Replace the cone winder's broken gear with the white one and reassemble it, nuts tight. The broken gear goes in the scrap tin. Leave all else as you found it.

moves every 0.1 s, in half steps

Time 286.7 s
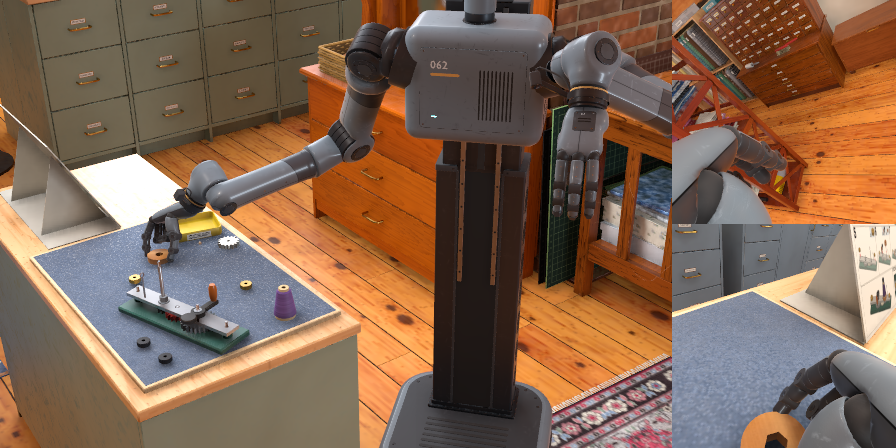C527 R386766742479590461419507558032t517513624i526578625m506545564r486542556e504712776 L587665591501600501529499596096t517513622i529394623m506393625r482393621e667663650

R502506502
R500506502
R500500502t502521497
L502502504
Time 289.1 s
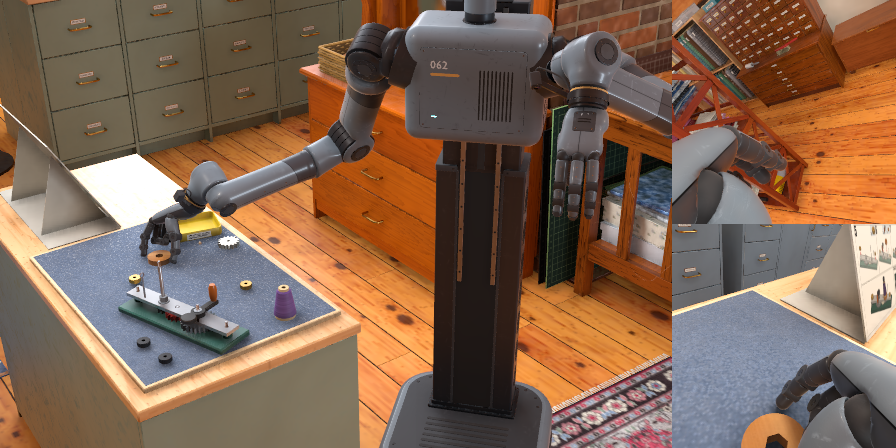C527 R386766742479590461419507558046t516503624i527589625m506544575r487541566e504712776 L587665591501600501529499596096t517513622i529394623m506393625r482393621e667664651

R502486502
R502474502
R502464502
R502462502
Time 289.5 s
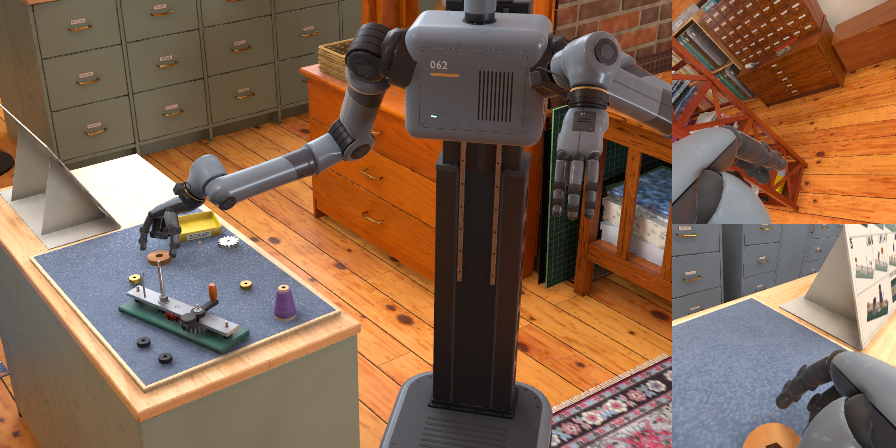C527 R387761742479590461419506558046t516503624i527589625m506544575r487541566e505712777 L587665591501600501529499596096t517513622i529394623m506393625r482393621e667664651

R502468502
R502478502
R500490502
hold
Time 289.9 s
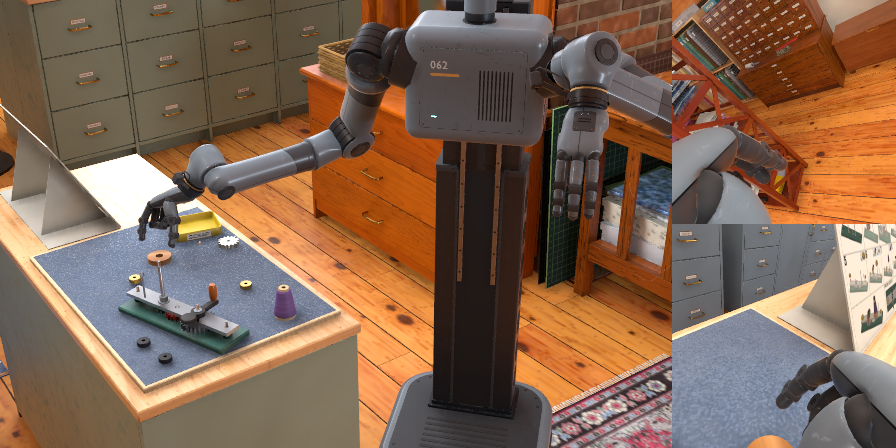C527 R387756742479590461419506558046t516503624i527589625m506544575r487541566e505711779 L587665591501600501529499596096t517513622i529394623m506393625r482393621e667664651

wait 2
R502502502t500499500i500501500
Rt500495500i500506500
Rt500489500i501512500
Rt500486499i501514499
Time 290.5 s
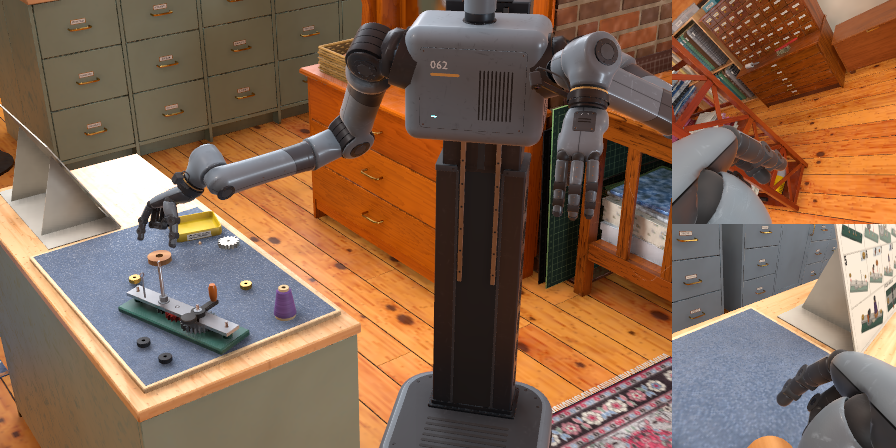C527 R387756742479590461419507558054t516498624i528595626m506544575r487541566e505711779 L587665591501600501529499596096t517513622i529394623m506393625r482393621e667664651

Rt501489498i501510498
hold
hold
hold
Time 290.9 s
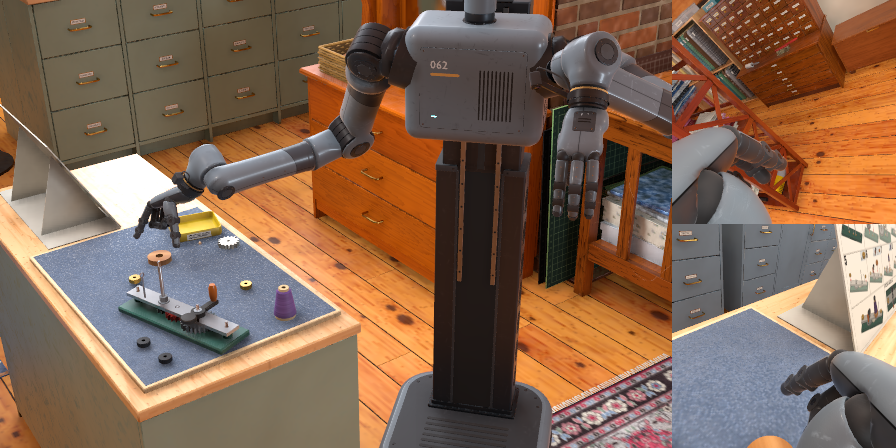C527 R387756742479590461419507558071t517487622i529605624m506544575r487541566e505711779 L587665591501600501529499596096t517513622i529394623m506393625r482393621e667664651

Rt500499500
hold
R502500500500496500500t500510502i500497501
R505494492502488500500t500512502i499492501
R509484481504476498500i499489501
R514474469506462498500t500509499i499488500
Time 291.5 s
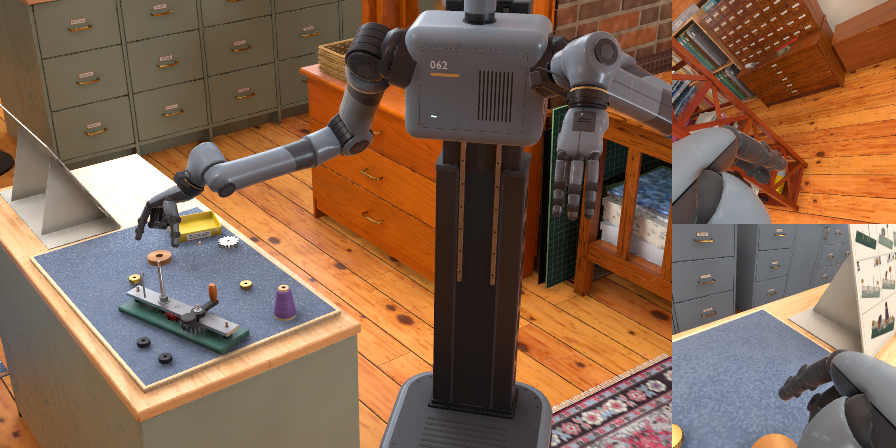C527 R388754739484591461414506550056t517498624i528597625m506544575r487541566e504709781 L587665591501600501529499596096t517513622i529394623m506393625r482393621e667664651

R517466457506452500500t500510493i499489494e465466533
R520462448508442499500t500511489i499488489
R523458442510436499500t500512485i499488485
R523456440508434499500t500506496i500498500
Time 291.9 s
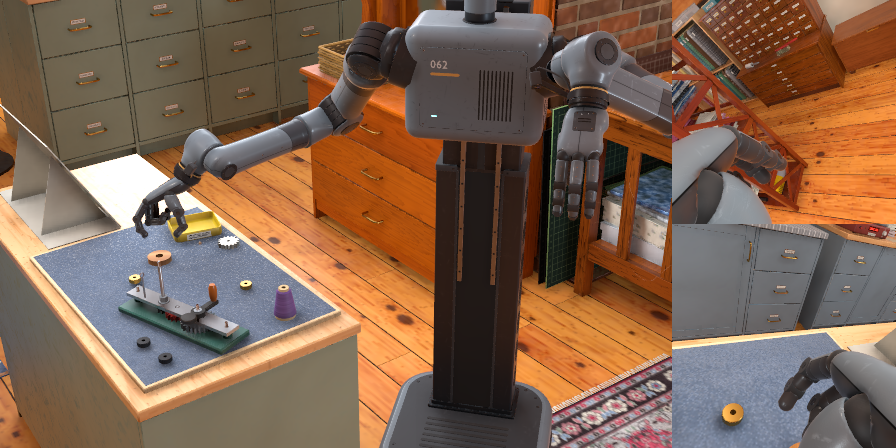C527 R392746727500594465401504511035t517511614i527581615m506544575r487541566e497699791 L587665591501600501529499596096t517513622i529394623m506393625r482393621e667663651

R523454440508434499500t500506499i500494499m500500498r500500498
R525454438508434501500t500502497i500498496m500501500r500500501
R525454438508432503500t500502498i500496496m500500499r500499500
R525456440506432506500t500506498i500495498m500500498r500500498
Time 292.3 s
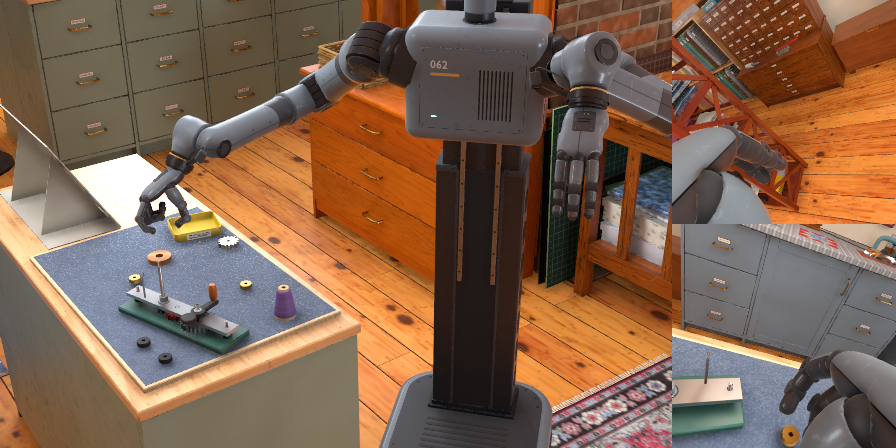C527 R398736714514596475408503462027t517516610i527577611m506544574r487540566e486687796 L587665591501600501529499596096t517513622i529394623m506393625r482393621e667663651

R525458438506434506500t500498499i500502499m500500501r500500501
R525464438506434506500t500501499i500498498m500499500r500501500
R525470438505434508500t500496498i501503497m500500502r500500502
R527478438503434508500t500500499i500500499
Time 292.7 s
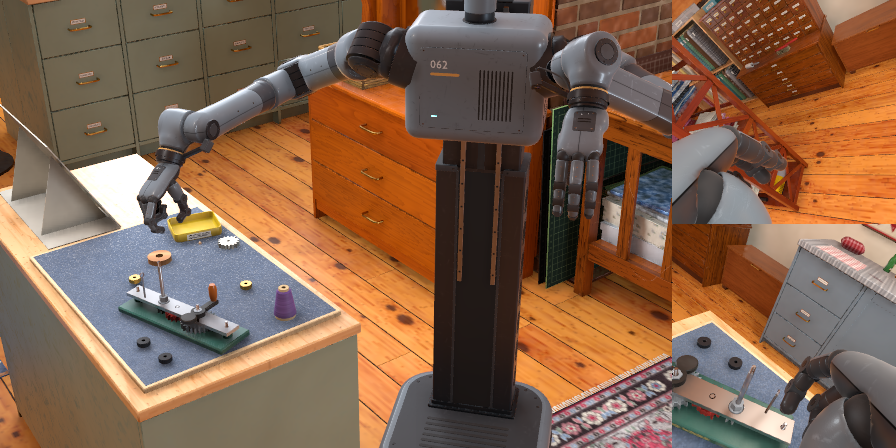C527 R404728700517598489437502422026t517517609i527575610m506543574r487541566e474678793 L587665591501600501529499596096t517513622i529394623m506393625r482393621e667663651

R527484440503434508500t500499499i500501499
R527490440501434508500
R527494440501434508500
R527496440499434510500
